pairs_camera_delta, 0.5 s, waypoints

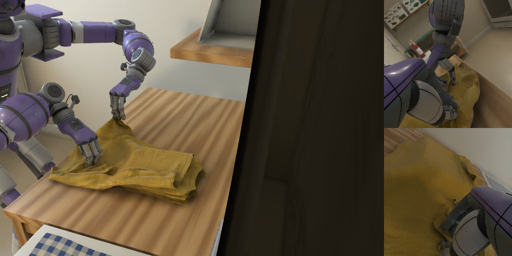R -315 96 982, 7 90 43, 84 18 -52, 17, tips 15 33 123, 21 64 124, 4 66 124, -13 62 121. L -260 -45 1098, -16 96 23, 39 -16 91, 0, tips 15 -40 125, 21 -51 126, 4 -46 125, -12 -47 122. Base. Camera 592, 3 -87 -49

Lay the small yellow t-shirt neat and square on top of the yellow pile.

R: position x=+2 y=-4 z=-3 rotation rx=+0.1 ry=-0.2 rz=+0.4 grip=+5 thumb thumb_x=+0 thumb_y=-6 thumb_z=+2 index index_x=+0 index_y=+3 index_z=+1 middle middle_x=+0 middle_y=+0 middle_z=+1 ring ring_x=+0 ring_y=+3 ring_z=+0 | L: position x=+0 y=+0 z=+0 grip=+1 thumb thumb_x=+5 thumb_y=-39 thumb_z=-21 index index_x=-3 index_y=+25 index_z=-12 middle middle_x=+1 middle_y=+10 middle_z=-6 ring ring_x=+0 ring_y=+0 ring_z=+0 | base forward=+0 left=+0 turn_left=+0.0
